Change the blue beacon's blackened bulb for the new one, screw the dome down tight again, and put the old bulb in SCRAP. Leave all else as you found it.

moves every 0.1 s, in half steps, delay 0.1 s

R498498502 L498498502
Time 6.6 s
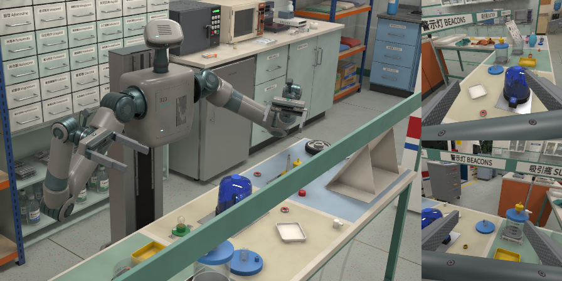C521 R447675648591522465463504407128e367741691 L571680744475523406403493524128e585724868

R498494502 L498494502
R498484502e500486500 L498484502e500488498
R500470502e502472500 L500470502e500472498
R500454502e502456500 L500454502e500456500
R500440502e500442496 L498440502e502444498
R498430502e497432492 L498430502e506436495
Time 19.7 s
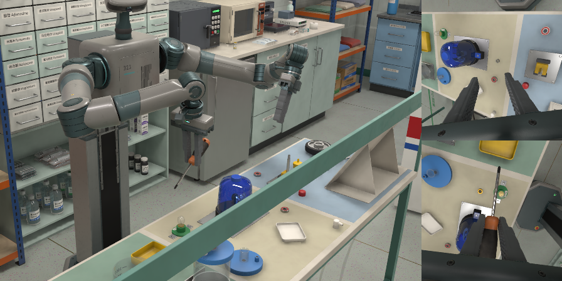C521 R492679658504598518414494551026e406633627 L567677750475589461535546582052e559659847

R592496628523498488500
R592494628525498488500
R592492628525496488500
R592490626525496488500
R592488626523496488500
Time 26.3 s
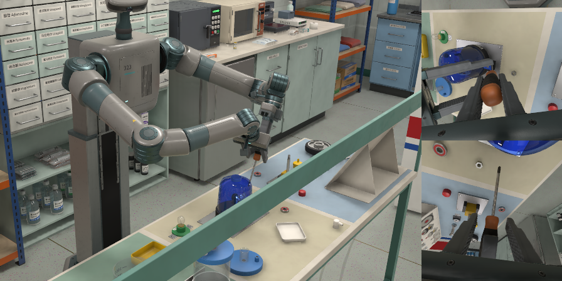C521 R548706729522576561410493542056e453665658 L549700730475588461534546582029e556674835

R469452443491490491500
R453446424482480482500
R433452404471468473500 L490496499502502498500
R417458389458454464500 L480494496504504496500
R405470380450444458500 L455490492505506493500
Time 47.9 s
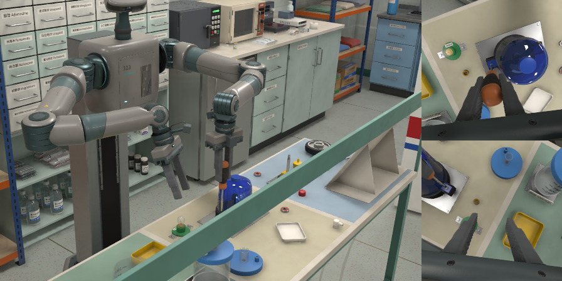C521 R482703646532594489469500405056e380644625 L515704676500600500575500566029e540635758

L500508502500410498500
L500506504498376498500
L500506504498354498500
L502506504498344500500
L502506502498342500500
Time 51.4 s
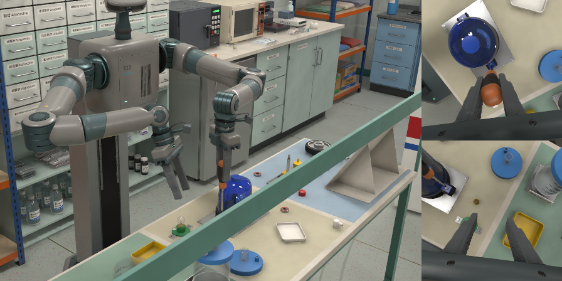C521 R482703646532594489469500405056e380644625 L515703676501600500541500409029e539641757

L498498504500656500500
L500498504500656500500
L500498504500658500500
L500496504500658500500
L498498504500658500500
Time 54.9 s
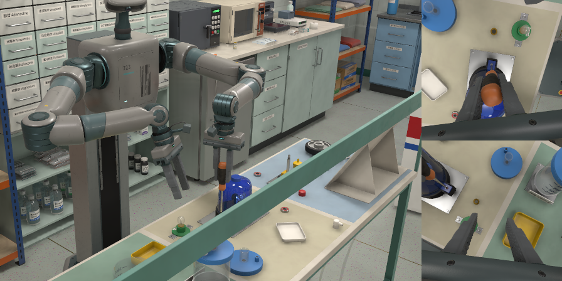C521 R482703646532594489469500405056e380644626 L514705676500600500403500525029e539638757

L502504504498340500500
L502504504498340500500e498522500
L502504504498340500500
L500504502500340500500
L500504502500338500500
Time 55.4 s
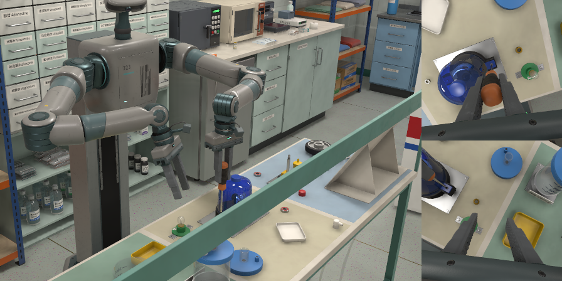C521 R482703646532594489469500405056e380644626 L514705676500600500431500428029e540640758

L500504502500338500500
L500504504500338498500
L500504504498340498500
L500504504498348498500
L500504504500388500500
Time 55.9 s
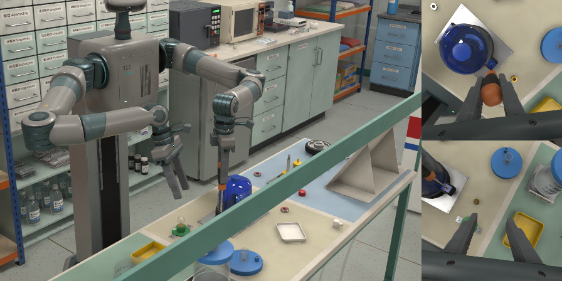C521 R482702646532594489469500405056e380644626 L514704676501600500530500405029e539642757

L502504502500432500500
hold
hold
hold
L500504504
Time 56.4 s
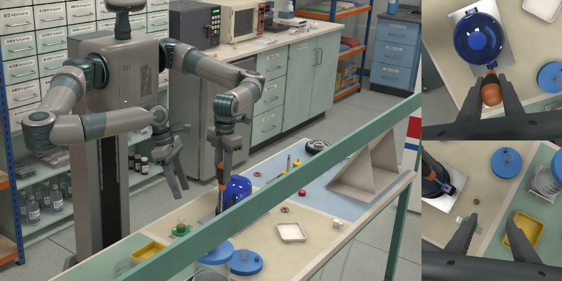C521 R482702646532594489469500405056e380644626 L514704676500600500564500423029e539643757

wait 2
L500492504
L500482504500508498500
L500480504500548498500e502466498
L500482504500594498500e502458496
L498488504500630500500e502466498
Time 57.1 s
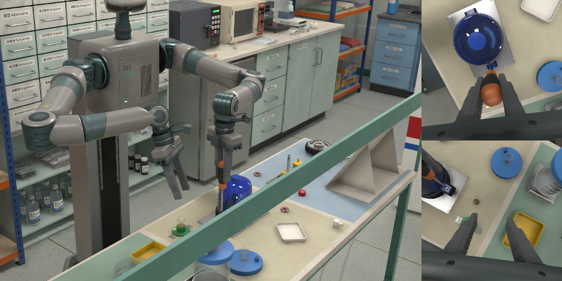C521 R482703646532594489469500405056e380644626 L515703676501600500560500420029e539642757

L498494504500648502500
L498496504500654502500
L500498502500658500500
L500498502500658500500
L498498504500658500500
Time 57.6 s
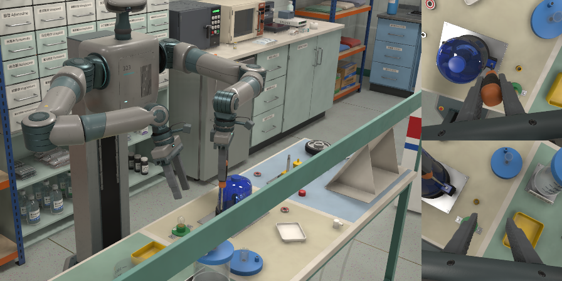C521 R482703646532594489469500405056e380644625 L514702676500600500471500404029e540637758

L498496504500658500500
L498496504500658500500
L500496504500660500500
L500498504500660500500
L500498504500660498500
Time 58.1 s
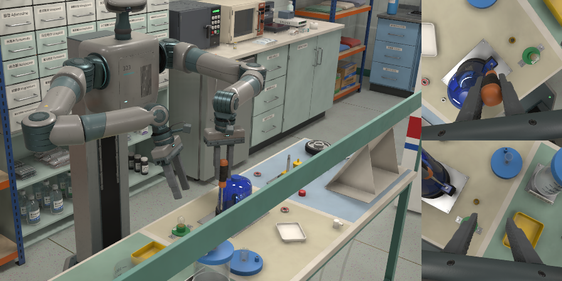C521 R482702646532594489469500405056e380644625 L514702676500600500402500479029e540636758

L500498502500658498500
L500498502500658500500
L500498502502658500500
L500498504502658500500
L500498504500660500500
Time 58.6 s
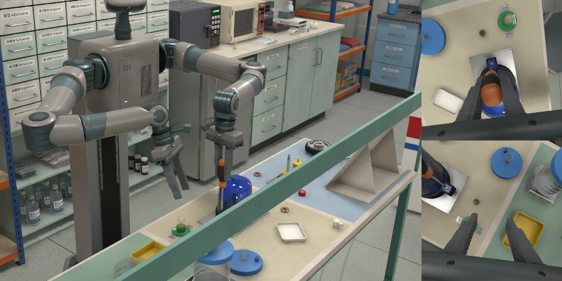C521 R482703646532594489469500405056e380644625 L515702676500600500435500576029e540635758

L500498504500660500500
L500496502500660500500
L498496502500656500500
L498496502502636498500
L498500502502612498500
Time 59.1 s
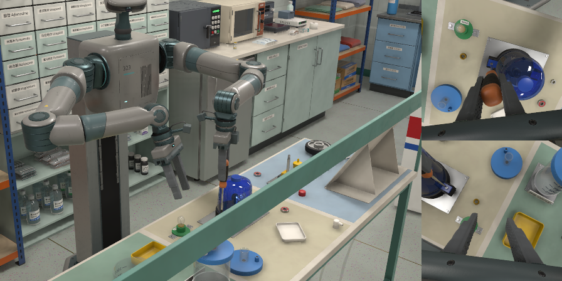C521 R482703646532594489469500405056e380644625 L515702676500600500535500594029e540634758

L500506502500574498500
L500514504500536500500
L500516504500490500500
L500514504500450500500
L500508504498408500500
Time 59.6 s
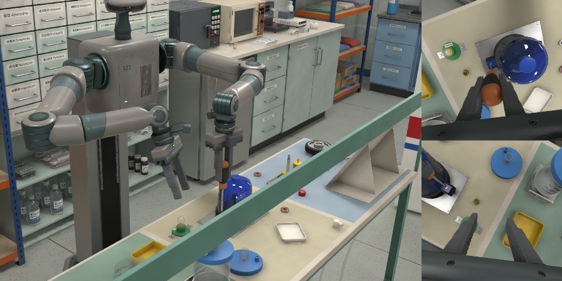C521 R482703646532594489469500405056e380644625 L515704676501600500574500567029e540635758

L500506504500378498500
L500506504498356498500
L500506504500346500500
L500506504498342500500
L500506504498340500500
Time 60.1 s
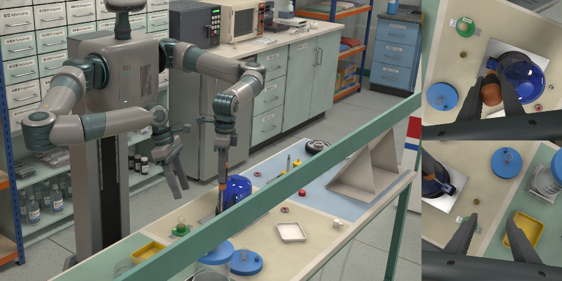C521 R482702646532594489469500405056e380644626 L514704676500600500507500600029e540636758

L500504504500340500500
L500504502500340500500
L500504502500340500500
L500504502500340498500
L500504504498340498500
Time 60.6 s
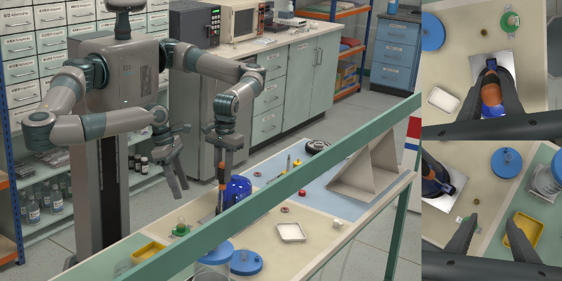C521 R482703646532594489469500405056e380644626 L514704676500600500416500555029e540637758

L500504504498340498500
L500504504498340500500
L500504502498340500500
L500504502500340500500
L500504502500338500500
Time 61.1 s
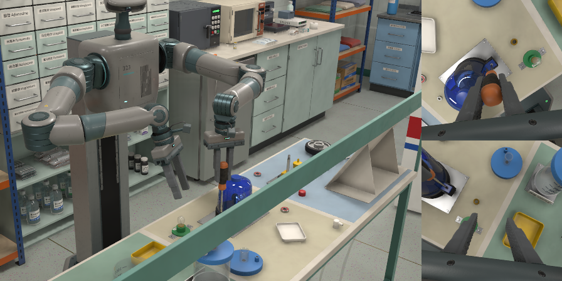C521 R482702646532594489469500405056e380644626 L514704676500600500412500453029e540638758

L500504502500338500500
L500504502498340500500e496522496
L500504504498340500500
L500504504498340498500
L500504502500348500500
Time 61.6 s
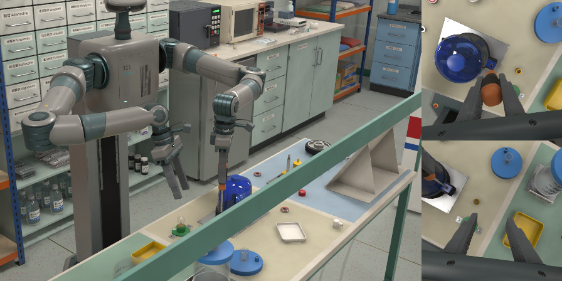C521 R482702646532594489469500405056e380643626 L514704676500600500499500400029e539640758

L500504502500388500500
L500504502500434500500
hold
hold
hold
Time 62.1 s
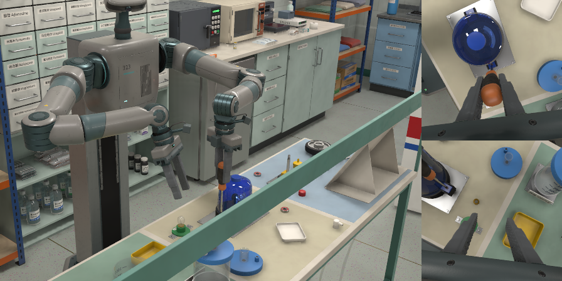C521 R482703646532594489469500405056e380643626 L514704676500600500563500422029e539642757

hold
L500498504
L500494504
L500490504
L498486504498500498500
L499482506498502498500
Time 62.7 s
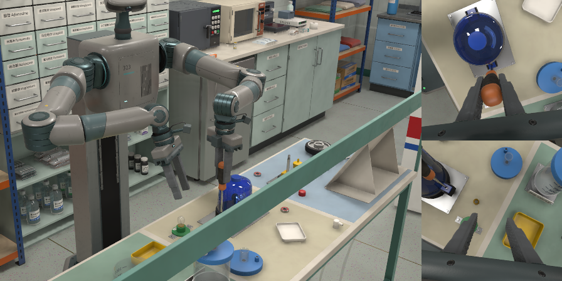C521 R482703646532594489469500405056e380643626 L515704676500600500564500423028e539642758

L499482506
L498482504
L496484504500504500500
L490480505500518500500
L481478512502536500500
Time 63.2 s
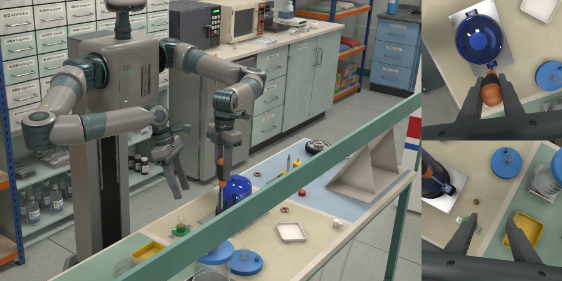C521 R482702646532594489469500405056e380643626 L514701676501600499563499422028e540640758

L466478521502568500500
L455480532502596500500
L450484547502622500500
L451486559502638500500
L458488570502646502500
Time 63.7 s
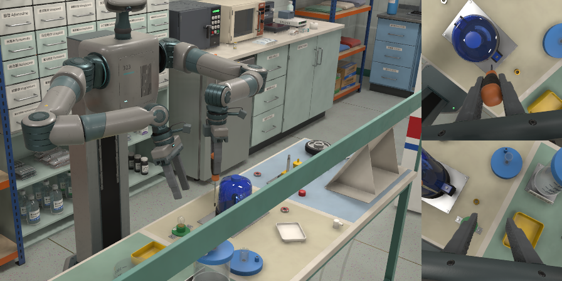C521 R482703646532594489469500405056e380643626 L507698681501600500513499401028e541638759

L469490577502650502500
L483490582502652502500
L496492585502654500500
L510490583502654500500
L520490583502654500500
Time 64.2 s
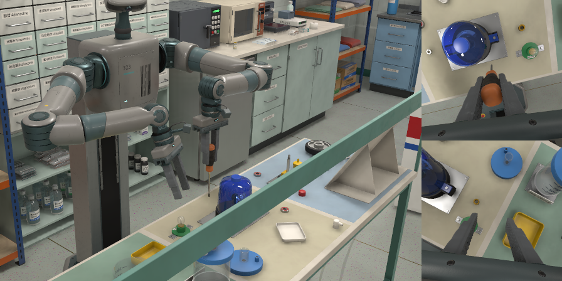C521 R482703646532594489469500405056e380643626 L503696696501600500423500436028e547637767

L533490579502652500500
L541490575502652500500
L550490566502648500500
L555490557502646500500
L563490546502642500500
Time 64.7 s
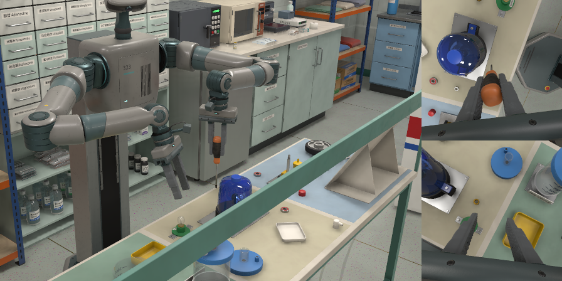C521 R482703646532594489469500405056e380643626 L511695710501600499405501532028e554636780

L566490540502642500500
L569490530502638500500
L570492518502636500500
L571492508502634500500
L570492494500634500500
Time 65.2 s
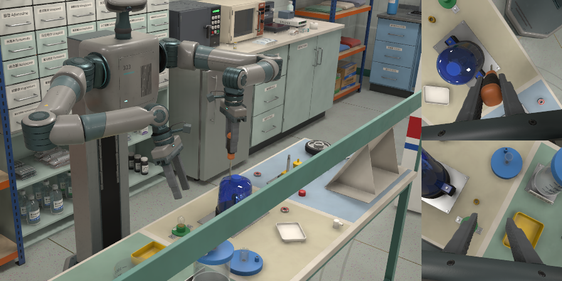C521 R482702646532594489469500405056e380643626 L524693715500600500470500595028e559635792

L567492484500634500500
L562494474500632498500
L555498467500628498500
L545508468500608498500
L534516473500582498500
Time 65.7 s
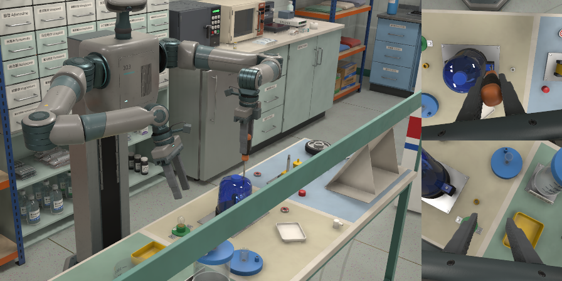C521 R482703646532594489469500405056e380643626 L536693711500600500554500584028e559634793

L519520484500552498500
L509520493
hold
hold
hold
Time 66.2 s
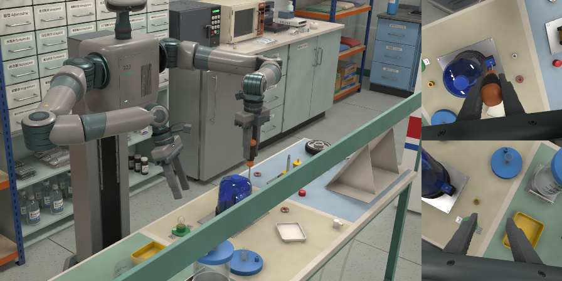C521 R482703646532594489469500405056e380643626 L540696708501600500576499565028e558636790

L498498502
L498498502
hold
L498502502
L498520502498502502500
L498538502498502504500
L498544502
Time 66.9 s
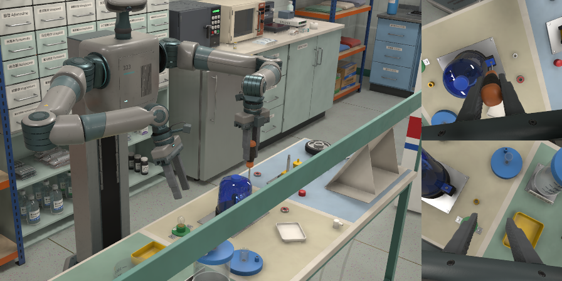C521 R482703646532594489469500405056e380643626 L539698707501600500577500564028e558636790

L498538502
L498528502
L498522502500496500500
L498518502500474500500
L498514502500446500500
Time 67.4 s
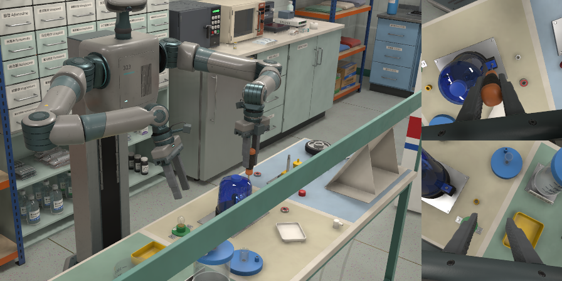C521 R482703646532594489469500405056e380643626 L539705707499600500576501565029e558641791

L498510502500408500500
L498508502500376500500
L498508504498354502500
L500508504498344502500
L498508504498342502500
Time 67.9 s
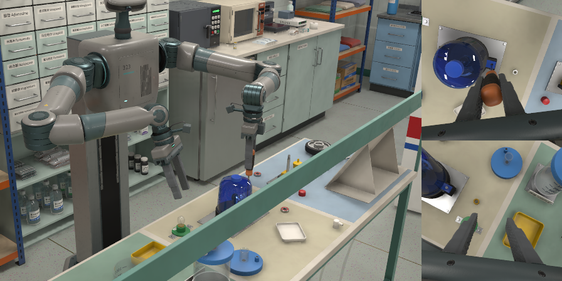C521 R482703646532594489469500405056e380643626 L539705707500600500518500598028e558642790

L498508502500340502500
L498508502500340502500e498512496
L498508502500340502500
L498508504498340502500
L496508504498340500500
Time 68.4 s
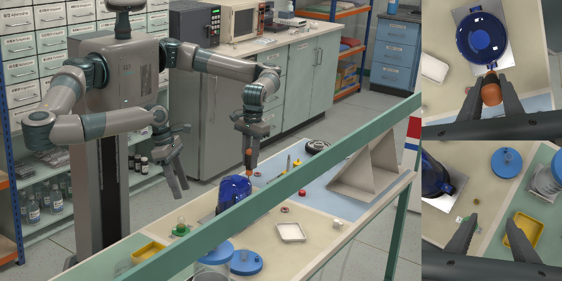C521 R482703646532594489469500405056e380644626 L539705707500600500423500563028e558644790

L496508502498340500500
L496508502500340502500
L498508502500340502500
L498508502498340502500
L498508502498340502500
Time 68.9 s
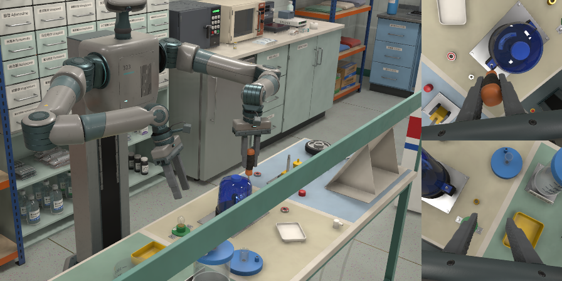C521 R482702646532594489469500405056e380644626 L539705707500600500407500463028e557646790

L498508502498340502500
L498508502498340502500
L498508500498340502500
L498508500498340502500
L498508500498340502500
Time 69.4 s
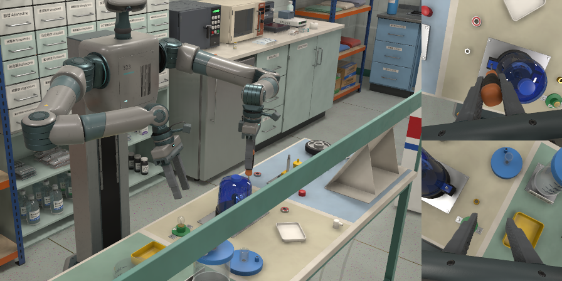C521 R482702646532594489469500405056e380643626 L539705707500600500487500401028e557650790

L498508500498348502500
L498508502498386502500
hold
hold
hold
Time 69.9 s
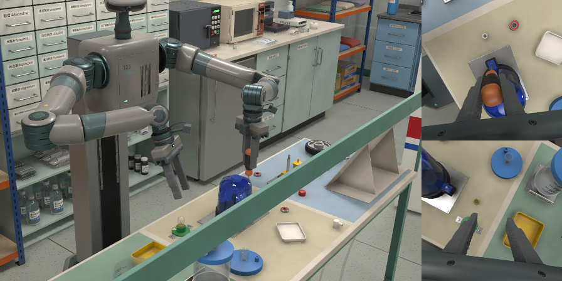C521 R482702646532594489469500405056e380643626 L539705707500600500562500421028e556653789

hold
hold
L498496500
L498486500498508502500e506470499
L498484500498546500500e514420505
L498482500498592500500e517400508
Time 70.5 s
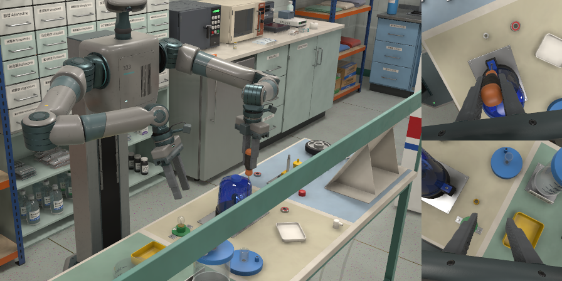C521 R482703646532594489469500405056e380644626 L539705707500600500562500422028e556652789

L498486504498630500500e510422503
L499494506500648500500e504458500
L501496506500656500500
L500500504498658500500
L500498502498658500500
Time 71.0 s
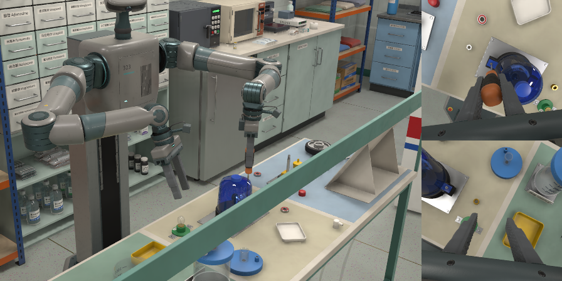C521 R482703646532594489469500405056e380643626 L539703707500600500480500402028e558639790

L498496502498658500500
L498496504498658500500
L498498504498658500500
L500498504498658500500
L500498504500658498500
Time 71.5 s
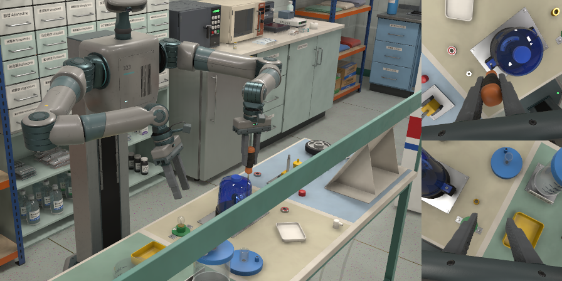C521 R482702646532594489469500405056e380644625 L539703707499600500405499470028e558638791

L500498504500658498500
L500498502500660498500
L500498502500660500500
L500498502498660500500e500492498
L500498504498658500500
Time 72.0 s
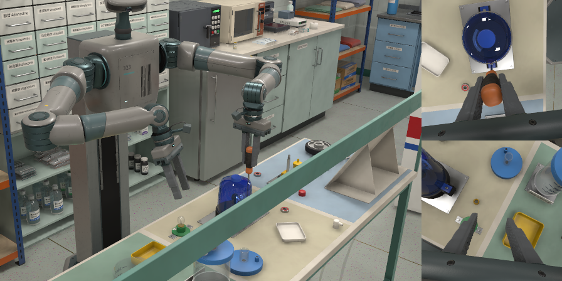C521 R482702646532594489469500405056e380644626 L539703707500600500427500569028e558638790

L500498504498658500500
L498498502500658500500
L498498502500660500500
L498498502500656498500
L500498502498638500500
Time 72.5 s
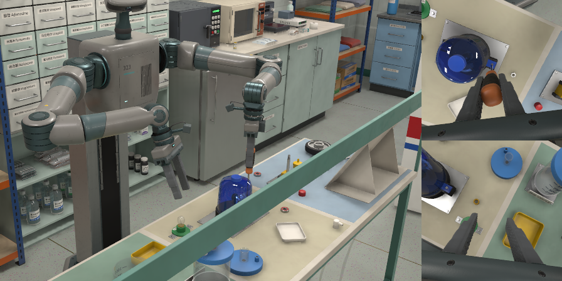C521 R482703646532594489469500405056e380643626 L539703707499600500525500597028e558636791

L500498502498612500500
L500506502500574500500
L498514502500536500500
L498518502500490498500
L500514504500450500500
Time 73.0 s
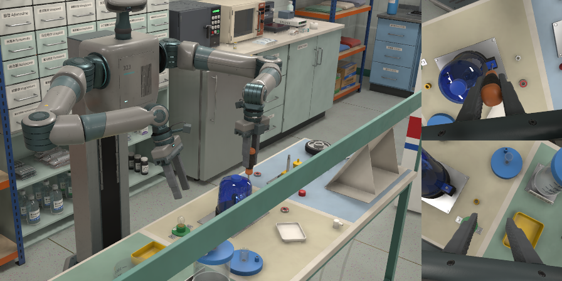C521 R482703646532594489469500405056e380644626 L539705707499600500575501566029e558637790

L498510502500408500500
L498508504498376502500
L498508504498356502500
L498508504498346502500e500508500
L498508502500342502500
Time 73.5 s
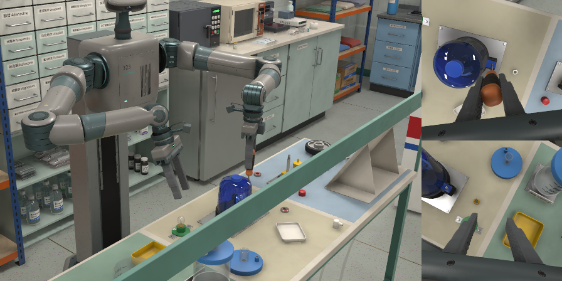C521 R482702646532594489469500405056e380644626 L539705707500600500518500598028e558638790

L498508502500340502500
L498508502500338502500
L498508504498338500500
L498508504498338500500
L496508504498340500500
